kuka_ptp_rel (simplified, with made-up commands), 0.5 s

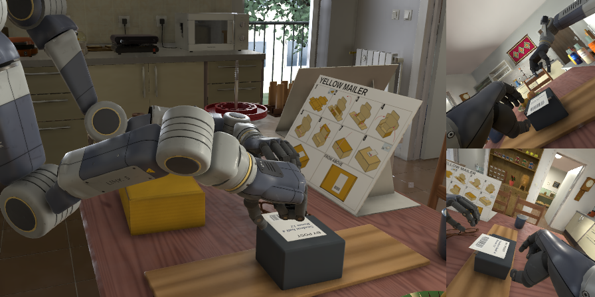R joints 4 19 28 97 36 -81 -30, 531 -261 904, 20 37 -91, 96 10 26, 26, tips 15 18 124, 15 75 125, 6 43 74, -10 40 66, -21 39 60. L joints -22 36 36 51 65 -77 -97, 575 -53 870, 21 -69 -69, -20 66 -72, 37, tips 15 -21 124, 21 -73 126, 4 -72 125, -12 -73 122, -27 -75 109. Torso joints 592. Base. Camera 358 -915 1219, 12 95 -30, 99 -12 1

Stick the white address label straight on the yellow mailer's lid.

R: GRIP(25.7)
L: PTP_REL {A1 2.05, A2 2.38, A3 -0.44, A4 -8.71, A5 0.79, A6 -1.40, A7 -6.66}
